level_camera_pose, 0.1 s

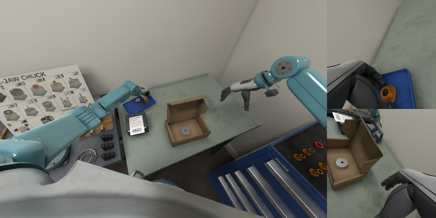R 342 401 348, 14 98 -16, -64 21 74, 96, tips 15 -10 124, 21 104 125, 4 103 125. L -130 593 550, 0 100 0, -33 0 -94, 41, tips 15 -19 124, 21 -75 126, 4 -75 125. Base. Head 14 52. Camera 615, 0 79 62, 100 0 0
R585600337514598484436521574096t500500500i500500500m500500500 L467648387500600500467500406041t500500500i500500500m500500500 B500500500 E500500

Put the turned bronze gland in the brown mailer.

Ri500501500 L467648387500600500467500406035t500497500i500505500m500504500 E499500
